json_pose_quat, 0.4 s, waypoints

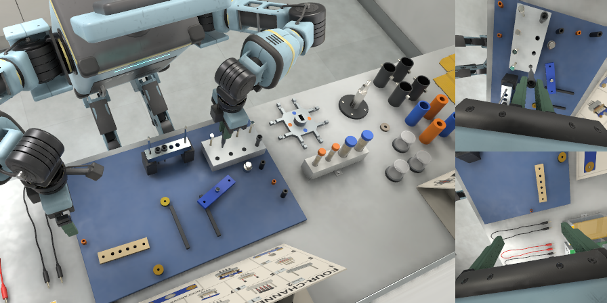R 514 -320 243, 0 1 -100, 99 -10 0, 110. L 461 109 181, 0 0 -100, 100 -9 0, 16. Base. Camera 943 -278 1066, -41 34 -85, 50 86 11
{"right": {"position": [0.514, -0.320, 0.243], "rotation": [0.003, -0.743, -0.670, -0.003], "gripper": 0.110}, "left": {"position": [0.461, 0.109, 0.181], "rotation": [0.002, -0.738, -0.675, 0.001], "gripper": 0.016}, "base": [0.000, 0.000, 0.000]}

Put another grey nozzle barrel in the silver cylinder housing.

{"right": {"position": [0.513, -0.320, 0.244]}, "left": {"position": [0.391, -0.017, 0.178], "rotation": [-0.001, -0.738, -0.674, 0.002], "gripper": 0.013}}
